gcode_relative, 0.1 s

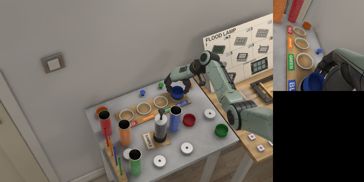R 721 116 63, -1 0 -100, 46 89 0, 53, tips 20 19 149, 31 90 150, 8 90 150, -13 51 68. Camera -217 495 1339, 60 -11 -79, -21 -98 -2

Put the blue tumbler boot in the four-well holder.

G91 G1 X0.0 Y0.0 Z0.0 A0.0 B0.0 C0.0 S37.6
